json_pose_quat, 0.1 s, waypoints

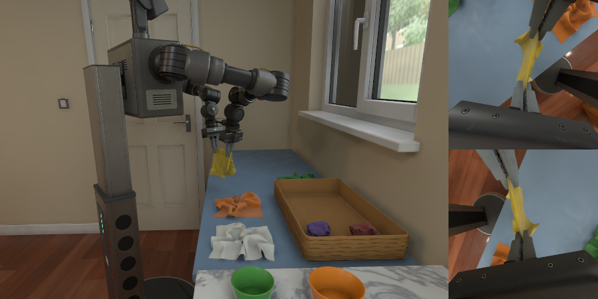R 410 -78 980, -1 21 -98, 100 7 0, 4. L 404 26 980, 2 -22 -98, -100 -7 0, 4. Base. Camera -352 -1129 1299, 56 80 -22, 82 -58 -2
{"right": {"position": [0.410, -0.078, 0.980], "rotation": [0.079, -0.679, -0.726, -0.074], "gripper": 0.004}, "left": {"position": [0.404, 0.026, 0.980], "rotation": [0.076, 0.726, -0.679, 0.082], "gripper": 0.004}, "base": [0.000, 0.000, 0.000]}

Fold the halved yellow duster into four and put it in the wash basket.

{"right": {"position": [0.407, -0.076, 0.980], "rotation": [0.080, -0.676, -0.729, -0.073], "gripper": 0.005}, "left": {"position": [0.399, 0.029, 0.980], "rotation": [0.075, 0.728, -0.677, 0.080], "gripper": 0.000}}
